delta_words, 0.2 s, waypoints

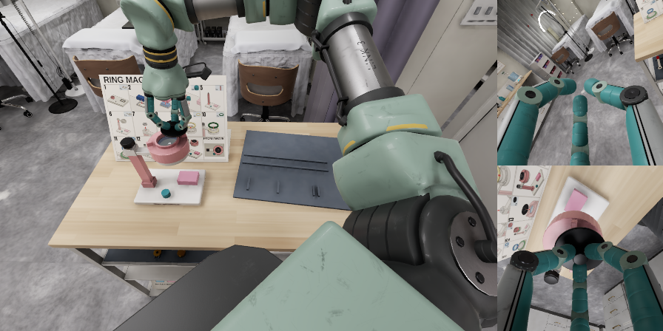R -184 344 439, -11 99 0, -2 0 -100, 13, tips 0 -14 146, 13 7 146, -13 7 146. L -512 301 -204, -41 10 91, 90 18 39, 12, tips 0 14 147, 12 -7 146, -13 -7 146. Base. Head -40 49. Camera 1422, 0 75 66, 100 0 0

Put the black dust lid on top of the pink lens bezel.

R left 32 down 11 near 1 ccw 1 tipright 6 close 13t500505498i494495496m507497497 L right 0 tipaway 0 open 1t500500500i500500500m500500500 B500500500
